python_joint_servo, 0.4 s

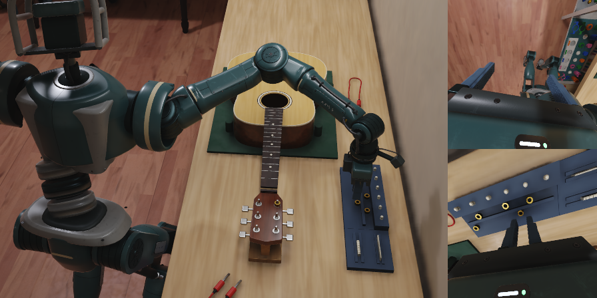R joints 119 47 88 76 -115 -76 -36, 89 -733 61, 0 0 -100, -100 -10 0, 19. L joints -3 133 40 103 -38 106 -142, 308 281 344, 0 0 -100, 0 -100 0, 110. Torso joints 262. Base. Camera -1027 -720 1119, 73 23 -65, 28 -96 -2
right.servo_j([2.078, 0.825, 1.543, 1.318, -2.001, -1.328, -0.622])
right.gripper.move(0.019)
left.servo_j([-0.052, 2.316, 0.705, 1.803, -0.662, 1.842, -2.472])
left.gripper.move(0.110)
torso.move(0.262)
base.move(0.000, 0.000, 0.000)

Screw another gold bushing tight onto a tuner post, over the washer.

right.servo_j([2.083, 0.831, 1.558, 1.305, -2.013, -1.315, -0.678])
left.servo_j([-0.052, 2.317, 0.706, 1.802, -0.661, 1.843, -2.473])
